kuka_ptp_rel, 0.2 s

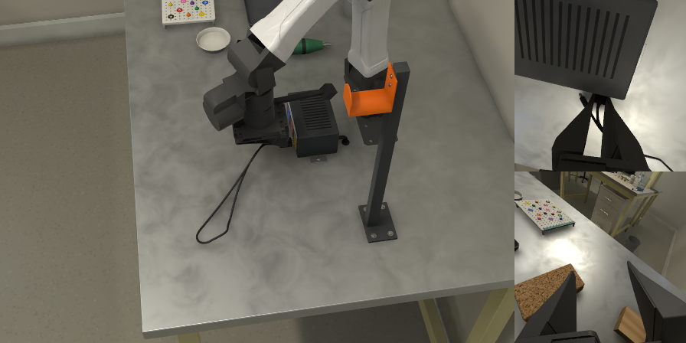R joints -62 -2 143 48 21 48, 289 -370 119, 80 48 -35, 60 -63 50, 75. L joints -24 5 120 61 84 -25, 256 387 38, -5 -14 -99, 1 99 -14, 17. Camera 419 1267 1118, -7 -60 -80, -99 15 -2

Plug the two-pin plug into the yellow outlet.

L: PTP_REL {A1 0.13, A2 0.00, A3 0.07, A4 0.13, A5 0.33, A6 0.15}
L: GRIP(6.9)
